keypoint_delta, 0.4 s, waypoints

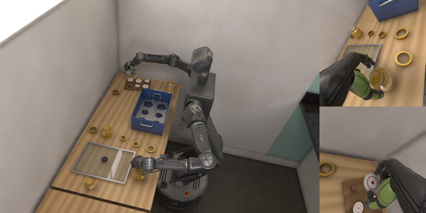R -149 1193 1687, 0 100 1, -73 0 68, 30, tips 15 16 108, 16 78 109, 6 44 65, -11 42 57, -22 41 52. L -4 1254 806, 1 100 0, 53 -1 -85, 72, tips 15 -4 125, 24 -91 126, 6 -91 126, -10 -42 60, -22 -41 54. Base. Camera 1348, 6 68 73, 100 -9 0

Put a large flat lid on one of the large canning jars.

R500467500489500510511501490t500503499i500497499m500500500r500500500l500500500 L500462499498501504502500496t500500500i499502500m500501500r500501504l500501504
